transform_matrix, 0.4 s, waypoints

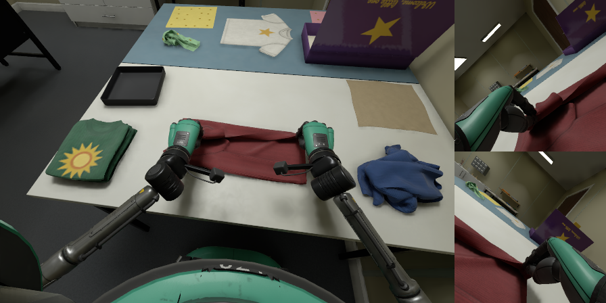R 495 -170 823, 55 -1 -83, 83 -1 55, 0, tips 14 47 122, 23 49 125, 2 52 126, -13 47 121, -28 49 110. L 461 138 834, 57 -1 -82, -82 1 -57, 0, tips 16 -40 125, 21 -53 126, 8 -50 127, -13 -47 121, -28 -49 109. Base. Head 6 51. Camera 121 8 1296, 53 7 -84, 11 -99 -1
right matrix: 0.009 0.832 0.554 0.495 1.000 -0.007 -0.006 -0.170 -0.001 0.554 -0.832 0.823; gripper: 0.000; thumb: 0.014 0.047 0.122; index: 0.023 0.049 0.125; middle: 0.002 0.052 0.126; ring: -0.013 0.047 0.121; little: -0.028 0.049 0.110
left matrix: -0.008 -0.823 0.567 0.461 -1.000 0.005 -0.006 0.138 0.002 -0.567 -0.823 0.834; gripper: 0.000; thumb: 0.016 -0.040 0.125; index: 0.021 -0.053 0.126; middle: 0.008 -0.050 0.127; ring: -0.013 -0.047 0.121; little: -0.028 -0.049 0.109
base: 0.000 0.000 0.000
head: 0.110 0.892

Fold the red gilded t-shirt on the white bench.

right matrix: 0.009 0.823 0.569 0.488 1.000 -0.008 -0.004 -0.169 0.001 0.569 -0.823 0.816; gripper: 0.001; thumb: 0.019 0.071 0.109; index: 0.019 0.034 0.118; middle: 0.005 0.041 0.121
left matrix: -0.008 -0.819 0.574 0.455 -1.000 0.006 -0.006 0.139 0.001 -0.574 -0.819 0.825; thumb: 0.019 -0.074 0.108; index: 0.019 -0.033 0.117; middle: 0.005 -0.038 0.121; little: -0.027 -0.049 0.109
